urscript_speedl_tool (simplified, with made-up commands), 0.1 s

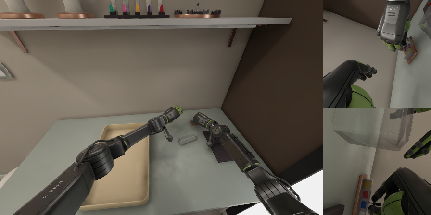R 257 570 590, 26 51 82, -92 -14 37, 2, tips 15 33 125, 16 55 126, 6 44 71, -10 40 63, -21 39 57. L 85 533 570, 13 71 69, -80 49 -35, 96, tips 15 12 123, 21 -106 124, 4 -106 125, -13 -107 122, -28 -104 102. Base. Head -8 38. Camera 609, 0 62 78, 100 0 0

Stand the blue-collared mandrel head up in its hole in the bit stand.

right: speedl(in_tool([0.000, 0.000, 0.000, 0.00, 0.00, 0.00]), a=5)
right: rq_move(237)
right: set_thumb([0.012, 0.043, 0.006])
right: set_index([0.004, -0.018, 0.005])
right: set_middle([0.000, 0.000, 0.011])
right: set_ring([0.000, 0.000, 0.000])
right: set_little([0.000, 0.000, 0.000])
left: speedl(in_tool([0.000, 0.000, 0.000, 0.00, 0.00, 0.00]), a=5)
left: rq_move(0)
left: set_thumb([0.000, 0.000, 0.000])
left: set_index([0.000, 0.000, 0.000])
left: set_middle([0.000, 0.000, 0.000])
left: set_ring([0.000, 0.000, 0.000])
left: set_little([0.000, 0.000, 0.000])
set_base([0.000, 0.000, 0.00])
set_head([0.00, 0.00])
